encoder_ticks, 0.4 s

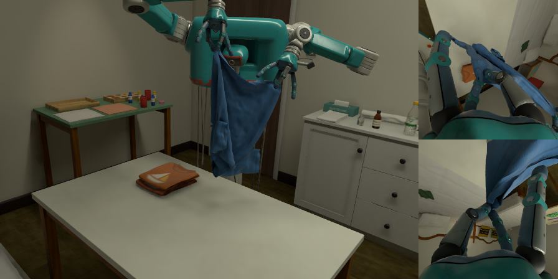R joints 102 51 -67 114 88 -95 44, 440 -122 577, 43 -3 -90, 69 65 31, 0, tips 0 -4 124, 83 0 119, 0 9 124, -75 0 122. L joints 56 52 -45 134 -119 79 91, 408 107 447, 43 -44 -79, 90 20 38, 0, tips 0 -4 121, 76 0 122, 0 -12 127, -76 0 122. Torso joints 663. Base. Camera 1598 -180 655, -94 4 -33, 3 100 3
3204,2626,1291,3346,3045,964,2552,0,0,-4,124,83,0,119,0,9,124,-75,0,122,2686,2639,1531,3570,693,2943,3088,0,0,-4,121,76,0,122,0,-12,127,-76,0,122,663,0,0,2048

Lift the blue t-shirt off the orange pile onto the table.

3187,2646,1300,3365,3042,971,2700,0,0,22,105,86,0,117,0,-25,97,-75,0,122,2811,2634,1518,3528,787,3056,3076,0,0,-23,106,76,0,121,0,29,94,-76,0,122,662,0,0,2048
